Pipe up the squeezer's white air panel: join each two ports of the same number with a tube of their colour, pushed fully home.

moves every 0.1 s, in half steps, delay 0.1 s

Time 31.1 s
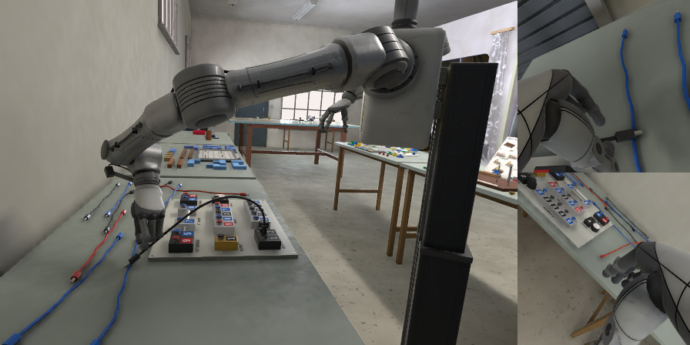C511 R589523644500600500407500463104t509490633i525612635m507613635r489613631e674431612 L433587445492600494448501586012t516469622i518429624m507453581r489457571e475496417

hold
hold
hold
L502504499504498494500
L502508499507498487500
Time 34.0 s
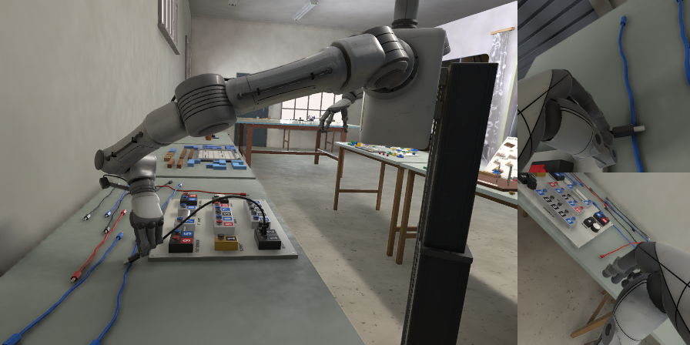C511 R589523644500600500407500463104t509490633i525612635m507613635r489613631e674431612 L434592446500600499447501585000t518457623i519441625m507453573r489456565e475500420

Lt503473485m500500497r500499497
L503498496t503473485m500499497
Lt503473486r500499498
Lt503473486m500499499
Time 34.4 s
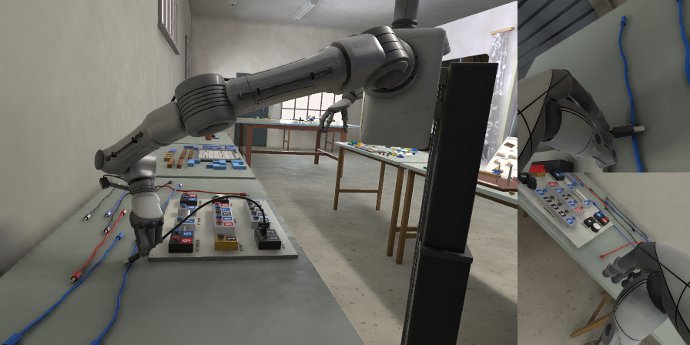C511 R589523644500600500407500463104t509490633i525612635m507613635r489613631e674431612 L434591446500600499447501585000t518457623i519441625m507453569r489455562e475500420

Lt503473486m500499499r500499499
Lt503473485
Lt503473485
L501488497t503473485
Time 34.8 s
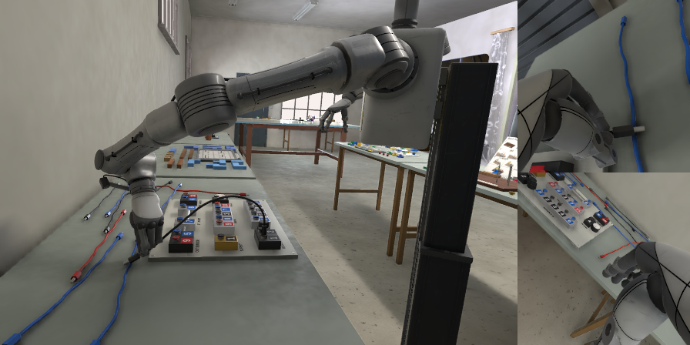C511 R589523644500600500407500463104t509490633i525612635m507613635r489613631e674431612 L434591446500600499447501585000t518457623i519441625m507451568r489454560e475500420

L499468498502498499500t503473486
L505452509504492494500t503473486
L516446523509484487500t503473485
L534448537516474478500t503473485
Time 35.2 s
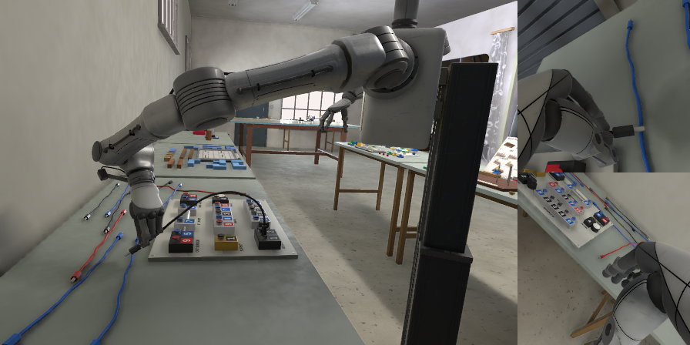C511 R590523644500600500407500463104t509490633i525612635m507613635r489613631e674431612 L435584448503600501444501583000t518457623i519441625m507451568r489454560e475497418

L550454546520466472500t503473485e497486499
L562452547522460469500t503473486e497474490
L568440537523458470500t503473486e503474467
L571434525524458472500t503473486e518486442
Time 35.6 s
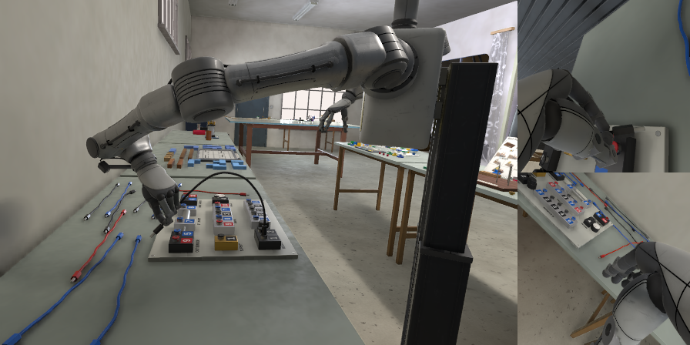C511 R589523644500600500407500463104t509490633i525612635m507613635r489613631e674431612 L446573458520596518425503566000t518457623i519441625m507451568r489454560e474493416

L572436518526460471500t503473485e527498433
L571450516532462470500t503473485
L570468514537464472500t503473486
L566484511539468476500t503473486
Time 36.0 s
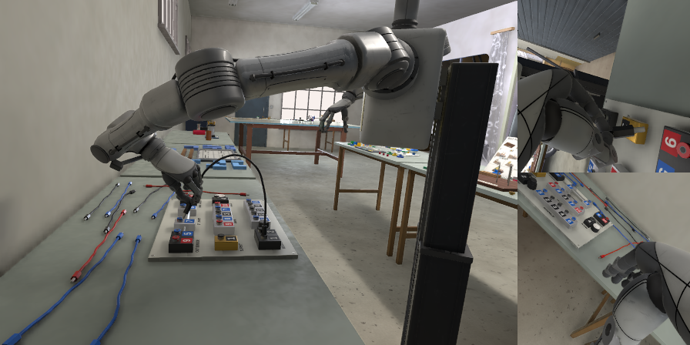C511 R590523644500600500407500463104t509490633i525612635m507613635r489613631e674431612 L462561464529585544410509543000t518457623i519441625m507451568r489454560e479492402

L561500510540472477500t503473486
L556514510539476480500t503473486
L551524508537478484500t503473486
L541532506529482487500t503473485
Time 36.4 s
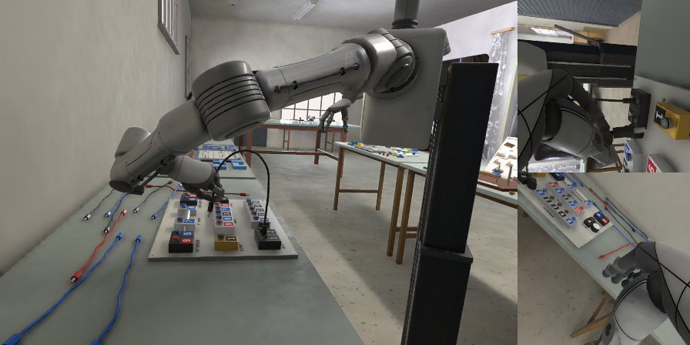C511 R590522644500600500407500463104t509490633i525612635m507613635r489613631e674431612 L474561467529565570405513528000t518457623i520441625m507451568r489454560e490498388

L530542503522486491500t503473485
L521542503515492495500t503473486
L512536501t503473486
L504522500503498501500t503473486
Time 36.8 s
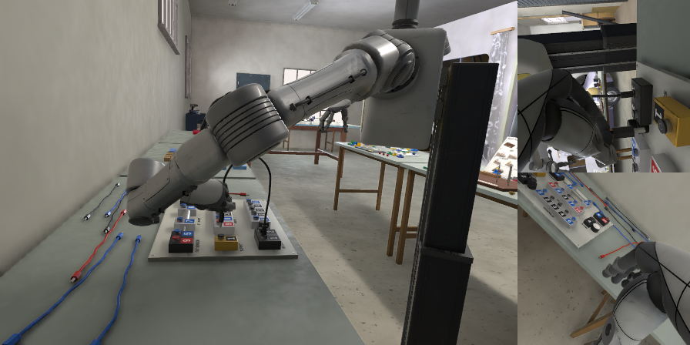C511 R589522644500600500407500463104t509490633i525612635m507613635r489613631e674431612 L480568469526552581404515522000t518457623i520441625m507451568r489454560e497507384

Lt503473485
L502500499t503474485
Lt503474486
Lt503473486
L502500499499500498500t503473486
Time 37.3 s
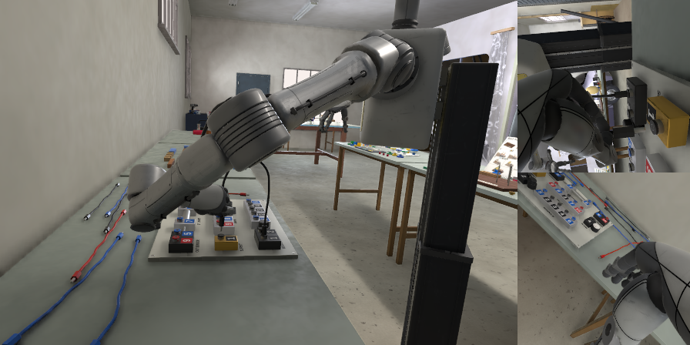C511 R589523644500600500407500463104t509490633i525612635m507613635r489613631e674431612 L480571469526552582403515521000t518457623i520441625m507451568r489454560e497508385

L498504496503500492500t503473486
L496508496506500486500t503474485
L498510496504500489500t503474485
L502508499500500496500t503473486
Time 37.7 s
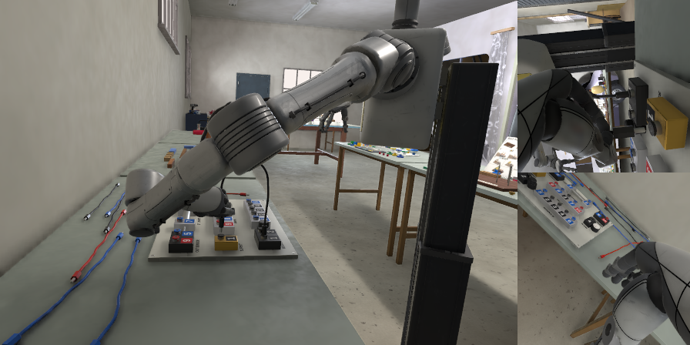C511 R590523644500600500407500463104t509490633i525612635m507613635r489613631e674431612 L479571468529549583404520521000t518457623i520441625m507451568r489454560e497511387

L502504499t503473486
L502504499t503473486
L502506499t503474485
L502506499t503474485
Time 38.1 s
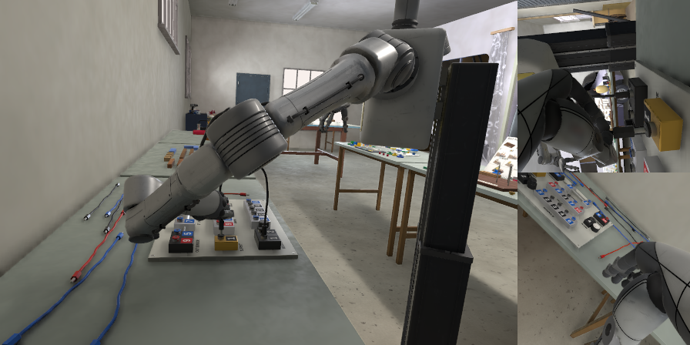C511 R589523644500600500407500463104t509490633i525612635m507613635r489613631e674431612 L479573469530548583405522521000t518457623i520441625m507451568r489454560e497512388

L502504499t503473486
Lt503473486
Lt503473486
Lt503474486
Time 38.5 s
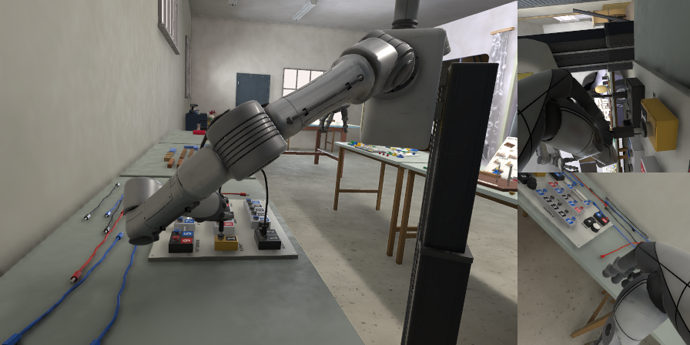C511 R589523644500600500407500463104t509490633i525612635m507613635r489613631e674431612 L479574469530548583405522521000t518457623i520441625m507451568r489454560e497513388

Lt503474486
L501504497t503474486
L501512497t503473486
L504514498t503473486
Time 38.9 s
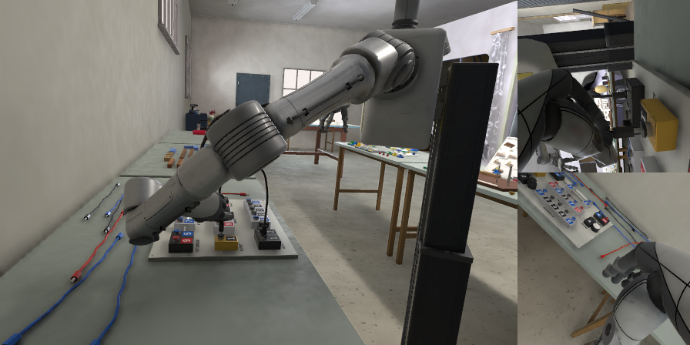C511 R589523644500600500407500463104t509490633i525612635m507613635r489613631e674431612 L479574468529548583405522521000t518457623i520441625m507451568r489454560e497513388

L502514499t503474486
L502516499t503474486
L502518499t503474486
L501512497t503474486
